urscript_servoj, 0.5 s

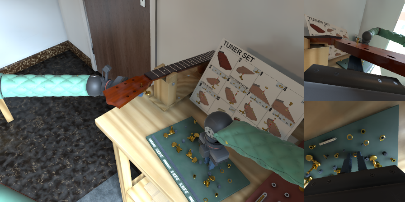R joints 112 51 -119 121 -84 73 -75, 656 -217 843, 0 0 -100, -63 -77 0, 17. L joints 84 57 -96 108 21 39 -119, 743 108 973, 6 -98 17, -100 -6 0, 0. Torso joints 518. Base. Camera 73 -295 1719, 62 33 -71, 46 -89 -1
servoj([1.9580, 0.8846, -2.0703, 2.1095, -1.4624, 1.2802, -1.3055]) # right
rq_move(216) # right
servoj([1.4607, 0.9987, -1.6736, 1.8930, 0.3688, 0.6848, -2.0707]) # left
rq_move(255) # left
set_torso([0.518])
set_base([0.000, 0.000, 0.0000])

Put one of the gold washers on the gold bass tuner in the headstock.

servoj([1.9546, 0.8923, -2.0738, 2.1152, -1.4697, 1.2783, -1.3063]) # right
rq_move(215) # right
servoj([1.4525, 0.9977, -1.6634, 1.8929, 0.3806, 0.6887, -2.0798]) # left
set_base([0.000, 0.000, -0.0003])
